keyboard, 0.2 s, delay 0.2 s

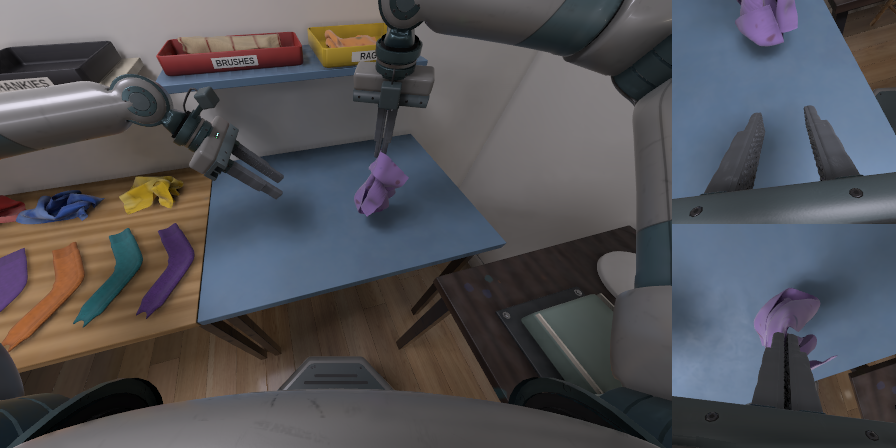R 102 298 445, 3 99 10, 97 -1 -23, 2. L -140 358 397, 66 75 6, 9 0 -100, 44. Base. Head 0 52. Camera 548, 0 79 62, 100 0 0

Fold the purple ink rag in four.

R> r4 x2 L> r4
